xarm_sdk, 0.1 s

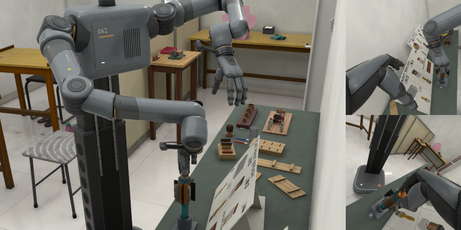R 508 -9 225, 0 -2 -100, -83 56 -1, 19, tips 17 29 123, 25 64 125, 6 64 124, -14 43 56. L 472 193 434, -3 -16 -99, -98 18 0, 96, tips 17 13 122, 29 -106 123, 6 -107 125, -18 -107 121. Base. Camera 1329 -672 885, -73 55 -39, 61 80 -1
right.set_servo_cartesian([508.4, -9.1, 225.3, -179.5, -0.9, -124.4])
right.set_gripper_position(168)
right.move_thumb(17.2, 28.6, 123.3)
right.move_index(25.1, 64.5, 124.5)
right.move_middle(5.6, 63.6, 124.3)
right.move_ring(-13.6, 43.1, 56.4)
left.set_servo_cartesian([472.3, 192.6, 434.1, -179.9, -9.2, -100.1])
left.set_gripper_position(850)
left.move_thumb(16.9, 12.6, 122.0)
left.move_index(29.1, -106.0, 123.5)
left.move_middle(5.6, -106.9, 124.6)
left.move_ring(-18.0, -107.0, 121.0)
base.move(0.0, 0.0, 0.0)

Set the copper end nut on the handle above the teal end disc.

right.set_servo_cartesian([508.1, -9.7, 223.4, -179.4, -0.9, -124.4])
right.set_gripper_position(38)
right.move_thumb(18.9, 46.5, 117.7)
right.move_index(24.1, 54.7, 121.7)
right.move_middle(5.6, 55.1, 120.4)
right.move_ring(-13.5, 43.2, 56.4)
left.set_servo_cartesian([472.3, 192.4, 434.0, -179.9, -9.2, -100.1])
